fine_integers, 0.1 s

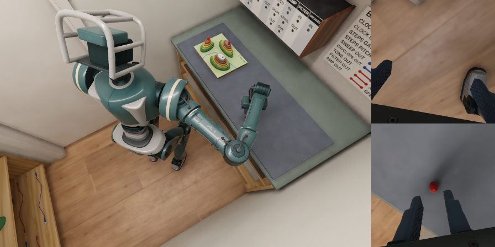R 212 -537 876, 0 0 -100, 22 -98 0, 30. L 153 362 340, 0 1 -100, 0 -100 -1, 110. Base. Camera -278 -442 1773, 33 21 -92, 35 -93 -8
21230,-53702,87559,-31208,-3504,-51,2993,15273,36222,33960,-31358,7,-57,11000,0,0,0

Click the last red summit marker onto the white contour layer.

21136,-53837,87550,-31227,-3498,17,2993,15288,36241,33964,-31355,2,-55,11000,27,-3,2
